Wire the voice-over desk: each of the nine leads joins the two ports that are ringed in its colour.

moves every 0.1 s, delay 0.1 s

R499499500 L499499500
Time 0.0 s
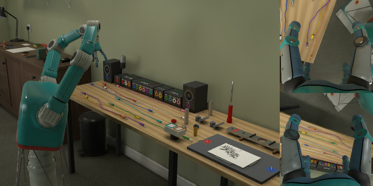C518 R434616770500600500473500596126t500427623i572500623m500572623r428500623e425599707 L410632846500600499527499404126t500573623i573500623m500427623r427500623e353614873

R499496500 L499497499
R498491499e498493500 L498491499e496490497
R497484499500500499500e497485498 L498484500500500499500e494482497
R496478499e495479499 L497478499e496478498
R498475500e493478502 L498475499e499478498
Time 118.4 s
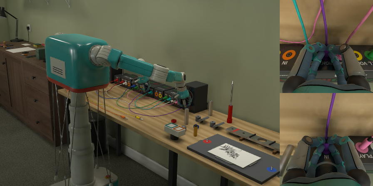C518 R575697806524595520506478597012t500489622i511500621m500515623r485500623e528624735 L510696885519597516402518507009t500508621i509500622m500486624r486500625e432627890

hold
R501498501 L503499502
R498498499t500509494i486500492m500483490r517500490 L500499499r526500483
R498498499t500503498i495500498m500494497r506500497 L499499499t500494496i487500492m500517490r519500488e499497505
R498498498t500499500i501500500m500501500r499500500 L499499499501500499500t500504500i501500498m500504496r505500495
Rt500498500i502500500m500502500r498500500 L498499499501500499500t500512502i510500501m500495499r495500498
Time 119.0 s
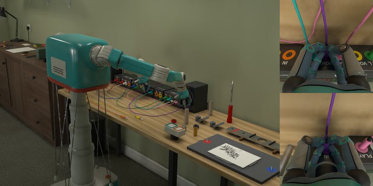C518 R575696805525594521506477597014t500488622i512500622m500515623r485500623e528623734 L510696885520596517402519507011t500509620i510500621m500485623r485500624e431626892

R497499498t500497500i503500500m500504500r497500500 L498499498501500498500t500513503i512500502m500493500r493500499
R497498497t500496500i504500500m500505500r495500500 L497499497502500498500t500513503i513500503m500492501r492500500
R496496497t500494501i507500501r495500500 L496495497502500498500t500505501i506500501m500496501r495500501
R495489496t500494501r497500500 L494486496t500501500r499500500
R493482494i505500501 L489478495501499499500t500498500
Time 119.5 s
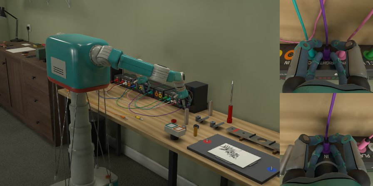C518 R573694804525594521506477597026t500481623i519500622m500520623r479500623e528622731 L508693883523595520403521507030t500522623i521500623m500479623r479500623e430625895

R486478492500505500500 L476477494501494499500
R477479490500511500500i501500501e499483483 L462481496501488499500t500499500
R465485488500518500500i501500501e497488482 L450489497500483500500
R457493486500523501500 L443495498500480500500
R453498484500526501500 L440498497500479500500
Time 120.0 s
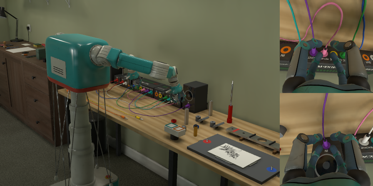C518 R559687798529595515529477593028t500480623i521500623m500521623r479500623e526616722 L487686881518595525404522485028t500521623i521500623m500479623r479500623e420624909

R452498484500528501500 L439498497500479500500
R451498484500528501500 L439499498499479500500e472509519
R451499485500528500500 L439499498499479500500
R451499485500528500500 L439499497500479501500
R452498484500527501500 L440498498500479501500e476501514
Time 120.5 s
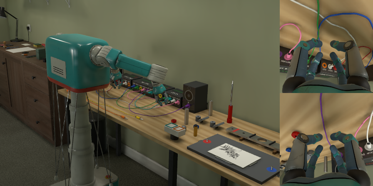C518 R533687789532595499571477566028t500480623i521500623m500521623r479500623e524621719 L453687880507595529417522449028t500521623i521500623m500479623r479500623e404630919

R452499484500527501500 L440498498500479500500e480488516
R453499484500528501500 L440498498500479500500e482484515
R454500485500527501500 L440499498499479500500e479489513
R455502486500526501500e496519509 L441500498499479501500e479491512
R459507487500525501500e499513511 L444503498500479503500e479499508
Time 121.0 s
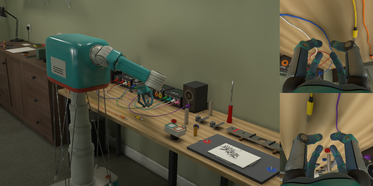C518 R505688780524596483596479519028t500480623i521500623m500521623r479500623e521632722 L417687879494596529446521419028t500521623i521500623m500479623r479500623e392624927

R465512488500523500500e500510511 L450507499500480505500e476508505
R477515492500516500500e497511507 L464512499500485503500
R487514496500509501500e495511502 L478514499500490499500
R495509498500504501500 L490509499
L497503499
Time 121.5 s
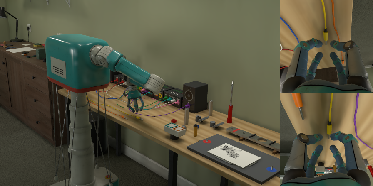C518 R496694777520596479598479499028t500479623i521500623m500521623r479500623e520637725 L403692878486595527463520409028t500521623i521500623m500479623r479500623e381628929

hold
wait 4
L501499500
hold
L500499500
hold
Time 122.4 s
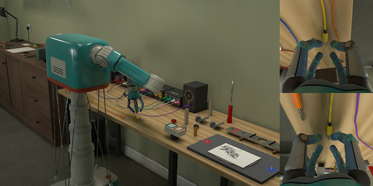C518 R496694777520596479598480499028t500479623i521500623m500521623r479500623e520637725 L403693878486595527463520409028t500521623i521500623m500479623r479500623e382629929

hold
R500505503501500501500 L500507500499499499500
R500512507503500502500 L500515500498499498500
R500517507503500503500 L500521499497500497500
R500517504 L500523499497500497500
R500515502 L500520500
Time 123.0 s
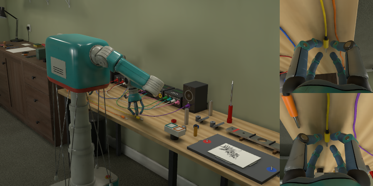C518 R497701780517597482598483498028t500480623i521500623m500521623r479500623e519639724 L404702878489597523464518408028t500521623i521500623m500479623r479500623e377632928

R499512500t500503501i495500500m500495500r505500500 L500514500499500499500t500495500i496500500m500505500r504500500
R499508499t500504501 L499508499i495500500
R500503500501500500500t500504500i494500500m500495500r506500500 L499503499t500494500m500505500r504500500
R500502500t500505500i495500500m500494500r506500500 L500502500t500495500i495500500m500506500r505500500
R501502500t500505500i495500500m500494500r506500500 L500502501t500495500i495500500m500506500r505500500
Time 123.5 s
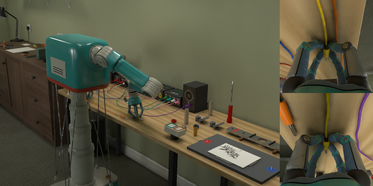C518 R496705780516597483599483498018t500485623i515500623m500516624r484500624e517641724 L404706878490597522464517408016t500514623i516500623m500484624r483500623e376634927

Ri495500500m500499499r501500499 L500502501t500498500m500501499r505500500
R501502499t500499500i497500500m500500499 Lt500502500i496500500r499500500
Rt500505497i492500495m500488494r512500494 Lt500497498i496500498m500508496r506500497
Rt500510494i484500490m500480489r520500489 L500503501t500491496i489500494m500517493r514500493
R501502499t500515491i479500486m500475485r526500485 Lt500486493i482500489m500524488r522500487
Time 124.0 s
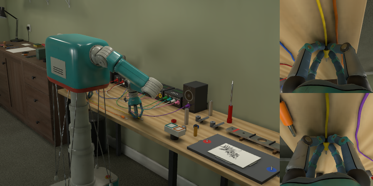C518 R496705780516597483599483498013t500488622i512500622m500514623r485500623e517641724 L404706878490597522464517408012t500511622i512500622m500486623r485500623e376634927

Rt500514492 Lt500485492i480500487m500525485r523500486
Rt500513493 Lr523500486
Rt500512493i481500488
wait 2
R501492502500497500500 L499489501e502492503
R503481506500492500500 L500475502500501501500
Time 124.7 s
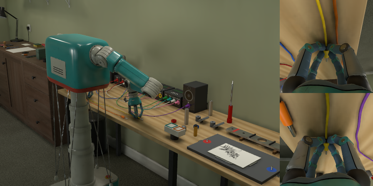C518 R496705780517597483599483498012t500489622i511500622m500514623r486500623e518641725 L404706878490597522464517408011t500510622i511500622m500486623r485500623e377633928

R505473514500486500500t500510495i484501491m499479489r522501488 L507462504500505502500t500489494i484500491m500522488r520500489
R506473523500480500500t500508496i487501493m499482491r518501490 L515457507500510504500t500491495i487500493m500518490r517500491
R509479533500475500500i487501493m499482490r519501490 L528467513500519501500
R512486540500472500500i487501493m499481490r519501489e512489534 L539482517500527498500
R512493544500471500500i487501493m499481490r519501489e511489535 L547494518500532498500
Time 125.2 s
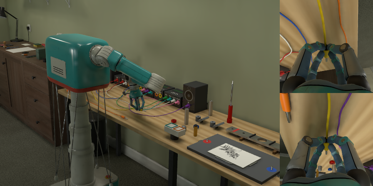C518 R501693795522597491591483538012t500489622i511500622m500514624r486500624e524635737 L416688884495597524440517422011t500511622i511500622m500486624r485500623e383619931

R513497546500471500500i487501493m499481490r519501489 L553500516500533499500
R514499546500470500500i487501493m498481490r519501490 L558503510500531500500e528487494
R514500546500470500500i487501493m498481490r519501490 L560504505500528500500e532490491
R514500546500470500500i487501493m498481489r520501489 L560505501500526500500e533495488
R513500546500471500500i487501493m498481489r520501489 L560505499500525499500t500489494i485500491m500521488r519500489e532500485
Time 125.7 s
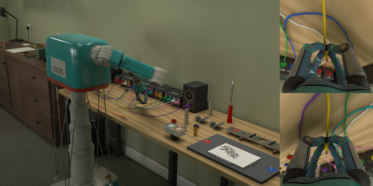C518 R509693821524597503557483580012t500489622i511500622m500514624r486500624e527630754 L448690889509597523408517465011t500511622i511500622m500486624r485500623e398612927

R513499547501471500500i487501493m498481489r520501489 L561505498500525499500t500488493i483500490m500523487r521500488e532500483
R514499546501471500500i487501493m498481489r519501489 L559505498500524500500t500486492i481500488m500525485r523500486
R515502541500474500500i486501492m498480488r521501488 L555507499500521500500
R515505536500479500500t499510494i484502490m498478486r523501486 L549509502500517500500
R514508526501487500500t499508496i487502493m498481489r519502489 L536510506500511499500
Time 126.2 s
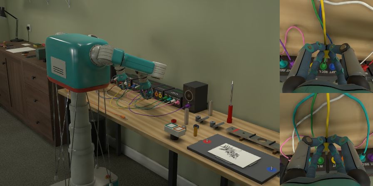C518 R516695845520597514513483598012t500489622i511500622m500514624r486500624e526627769 L479694889518597517402517504011t500510622i511500622m500486624r485500623e415614917

R511508515501494500500i487502493m498482489r519502489 L522510508500506499500
R506505506i488502494m498482490r519502490 L509506505t500488493i484500490m500522487r520500488
Ri488502493m498481489r519502489 L502501501t500491495i487500493m500519490r517500491
Ri487502493m497481489r520502489 L499499500
Rt499508496i487502493m497481489r520502489
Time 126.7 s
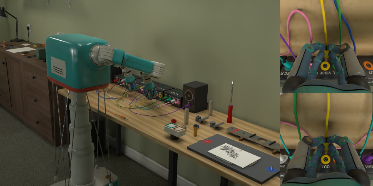C518 R520697849519597516507482598012t500489622i511500622m500514624r486500624e524628771 L485697892519597516402518509011t500511622i511500622m500486624r485500623e417616914

Rt499508496i488502493m497481489r519502489
Rt499508496i488502493m497481489r519502489
Rt499508496i488502493m497481489r519502489
Rt499508496i488502494m497481489r520502489
Rt499508496i488502494m497481489r520502489
Rt499508496i488502494m497480489r519502489
Rt499508496i488502494m497481489r519502489
Rt499508496i488502494m497481489r520502489
R503497502499500500500t499508496i488502494m497480489r520502489 L503498501500500501500
R510495507498500502500i488502493m497480488r520502488 L510496505499501502500
R514494510498500503500t499508496i488502494m497480489r520502489 L514495508
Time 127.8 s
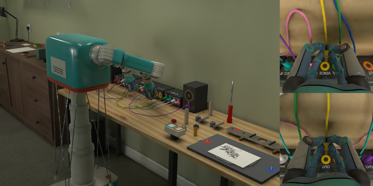C518 R521697850519597515508483598012t500489622i511500623m500514624r486500624e524627773 L486697892518597516402517509011t500511622i511500622m500486624r485500623e418616913

R513495510t499508496i488502494m497481489r520502489 L513497508499501501500
R510497508t499508496i488502494m497480489r520502489 L510498507
R508498507500499500500t499508495i488502493m497480488r520502488 L509498506
R508498507t499508495i488502493m497480488r520502488 L508498506
R509498507500500500500i488502493m497480488r519502489 L508498507
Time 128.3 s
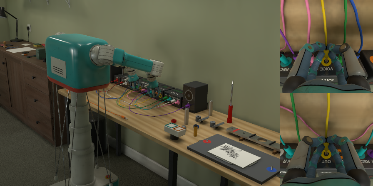C518 R527696855516598514507485599012t500489622i511500623m500514624r486500624e523626777 L493696897517597514402516510011t500511622i511500622m500486624r485500623e421617911

R509499507501500498500t499507496i488502493m497481489r519502489 L508499507501500499500
R510499508504500495500t499509495i486502492m497479488r522502487 L510499508503500496500t500489494i485500491m500521488r519500489e504498497
R510499508506500494500t499510494i484502490m496477486r524502485 L510499508505500494500t500487492i483500489m500523486r521500487
R512498510507500493500t499512493i481502488m496475484r526502483 L511499510506500493500t500486491i480500487m500525484r524500485
R513498510505500493500t500513493i480500487m500476485r525500485 L510500510504500494500
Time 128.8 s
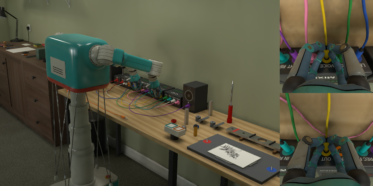C518 R530696857521596518506480598012t500489622i511500622m500514624r485500624e522627778 L496696899522596519403520511011t500510622i511500622m500486624r485500623e422617910

Li481500488
Lt500486492
hold
hold
R505498500 L502499502
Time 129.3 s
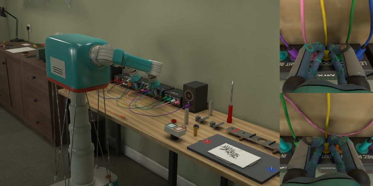C518 R531696859524595520505478597012t500489622i511500622m500514624r486500624e522627778 L497697900525595520403523512011t500510622i511500621m500486624r485500623e421617910

R501498497t500509495i485500491m500481489r519500489e503496495 L499499500m500524485r523500486
R501498496t500503499i495500498m500493497r507500497 L498499499t500492495i488500492m500518489r517500490
R500498497501501499500t500499500i501500500m500501500r499500500 Lt500502499i500500499m500504496r505500497
Rt500498500i502500500m500502500r498500500 Lt500509501i509500501m500494499r495500499
Rt500497500i503500500m500503500r496500500 Lt500510501i511500502m500493499r494500500
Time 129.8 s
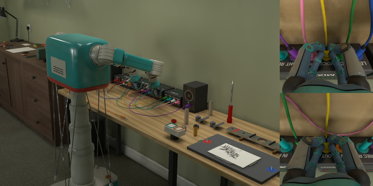C518 R531696858525594522506476597015t500487622i513500622m500516624r485500624e523626777 L497697900526594521404524512018t500515622i514500622m500484623r484500623e421617911

R500500499t500496500i504500500m500504500r495500500 Lt500510502i511500502m500493500r493500500
Rt500492500i507500500m500506499r494500499 Lt500504501i506500502
Rt500493501i508500501m500506499 Li502500500m500498500r499500500
Rt500496501i505500501m500504499r498500500 Lt500499500i499500500
Rm500501500r499500500
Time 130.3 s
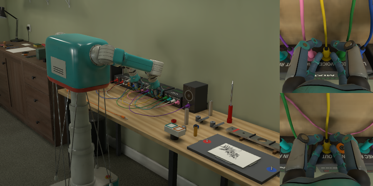C518 R531696858526594521506476597028t500480623i521500623m500521623r479500623e523626776 L497697900526594521404524512029t500521623i521500623m500479623r479500623e421617911

Lm500501501
R499498499 L499498499
R498498499 L498498499
R498497498 L498497498
R497496497 L497495497
R496491496 L494487496
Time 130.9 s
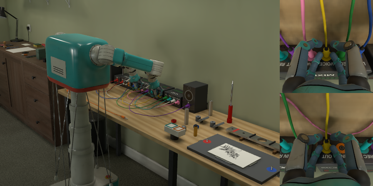C518 R530696857526594522506476597028t500480623i521500623m500521623r479500623e523626776 L496696899526594521404524512028t500521623i521500623m500479624r479500623e420616911

R494485495 L490479495501499500500
R492479493500502500500 L480477497500494500500
R489477489500505500500 L468480500500489500500
R483483480500511500500 L455487503500485500500e476487522
R476493472500517500500 L447494506500483500500e472491522
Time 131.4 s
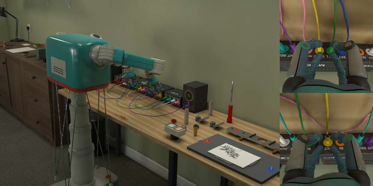C518 R525687852527594519514476596028t500480623i521500623m500521623r479500623e526622771 L482687899523594525403524497028t500521623i521500623m500480624r479500623e413609920

R474498467500519501500 L443498507499481500500
R474498467500520501500 L443498507499481500500
R473499466499521501500 L443499507499481500500
R473498466500521500500e500508490 L443499507500481500500
R473498466500521500500 L443498507500481500500
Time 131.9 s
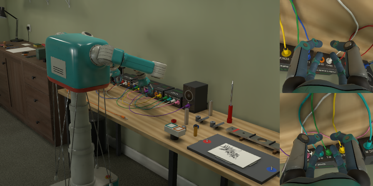C518 R510687831532595507552476582028t500480623i521500623m500521623r479500623e527627764 L448687903512595530411524461028t500521623i521500623m500480624r479500623e394608930

R473499466500520501500 L443498507499481501500e464496511
R473499466500520501500 L444499507499481501500
R473499466499521500500e498508494 L443499507500481500500
R473499466499521500500e502496499 L443499507500481500500
R474498467500521500500e505487503 L443499508499481500500
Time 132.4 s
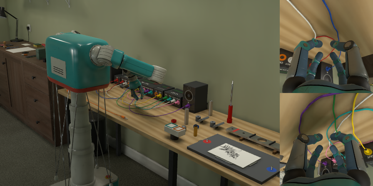C518 R497687814531595496577477560028t500480623i521500623m500521623r479500623e526630760 L419687907502595531428523434028t500521623i521500623m500480624r479500623e371606935

R474498466500521501500e505485504 L444499507499481500500
R475498467500520501500e504487505 L446499506499482501500
R482499476500515501500e502491504 L461498505499487501500
R490499486500509500500e501496503 L478499503499492501500
R494499492500506500500e500499502 L486499502499494502500
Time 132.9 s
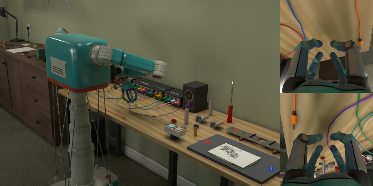C518 R486687800528595488591478534028t500480623i521500623m500521623r479500623e528625762 L396687910493595529449521417028t500521623i521500623m500480624r479500623e350601934

R494499492500505500500e500500501 L486499502499495502500
R493499491500505500500e500499501 L486499502499495501500e496488499
R493499491500505500500e500499501 L485499501499495501500e508475501
R493499492500505501500e500499502 L486498502499495502500e512471501
R492500490500506501500e500501501 L482498504498493502500e504475499
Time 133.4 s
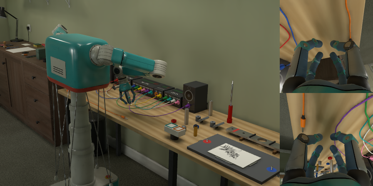C518 R482687795525595485595479524028t500480623i521500623m500521623r479500623e528624763 L387687911486596525458517411028t500521623i521500623m500480624r479500623e350592933

R486501482499511500500 L466499505497488503500e482479493
R480504474499516500500 L452501506497483502500e457486486
R479509473499517500500 L449506506500482500500e452492483
R483513478499516500500 L455511505503484498500e461497484
R490514486500511500500 L470515503505489497500e478506491
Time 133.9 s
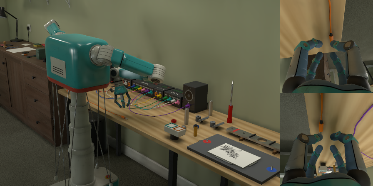C518 R474691784520595477598479500028t500480623i521500623m500521623r479500623e525633759 L366690914481596519483516403028t500521623i521500623m500480624r479500623e332585926

R495511493501506500500 L483515502504493498500e492509498
R498506497 L493509501502496499500e500507501
Le501503501
R500499500
hold
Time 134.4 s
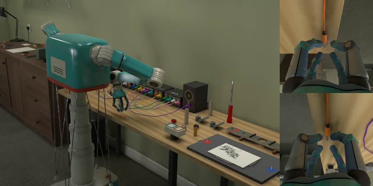C518 R472694782519595477598479494028t500480623i521500623m500521623r479500623e524635757 L361694914481596522490520403028t500521623i521500623m500480624r479500623e330588926

hold
hold
R500499501 L501499500
hold
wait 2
R501511501503500502500 L501506500499500499500
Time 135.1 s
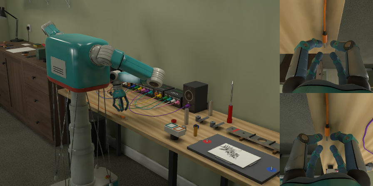C518 R472694782519595477598479494028t500480623i521500623m500521623r479500623e524636757 L361694914481596522490520403028t500521623i521500623m500480624r479500623e331588926

R501522501504501503500 L502514501498501498500e502510503
R501524500503501503500 L502518501498501498500
R500520500t500504500i496500500m500496500r505500500 L501519500498500498500
R499513500t500505500i495500500m500495500 L501517500
R499505500t500505500i495500500m500495500r505500500 L500513500499500499500t500495500i496500500m500505500r504500500
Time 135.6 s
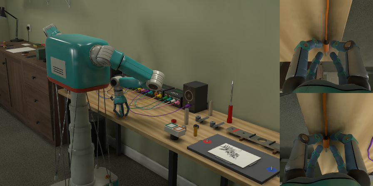C518 R473705783515597481598483493022t500483623i518500623m500519623r482500623e523639752 L362703915484597519490517402028t500521623i521500623m500480624r479500623e334594928

R500502500t500504501i496500501m500495500r506500500 L500507500i495500500m500506500
R500503499t500504501i496500501m500495500r506500500 L500503500t500494500i495500500m500506499r505500500
Rt500504501i496500501m500499500r501500500 L500502500t500495500i495500500m500507499r505500500
R501503499t500501499i497500498m500495497r505500497 L500502501t500496500i496500500m500506499r505500500
Rt500507495i489500493m500485492r514500492 L500502501t500501501i496500501m500501500r500500499
